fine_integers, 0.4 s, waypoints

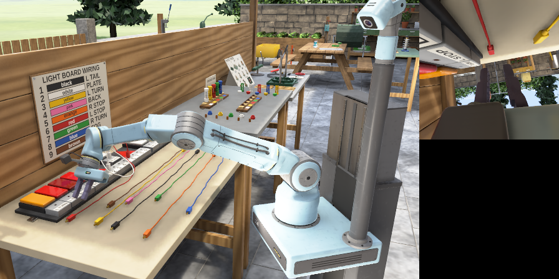R 782 -76 903, 38 57 -73, -83 56 0, 22. Base. Camera 631 1047 1460, -23 -91 -33, -97 24 0
78202,-7574,90301,-11391,21572,4519,2181,0,0,0

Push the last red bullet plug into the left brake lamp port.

80586,-4685,85925,-11092,21460,4497,2181,-4,-7,-1
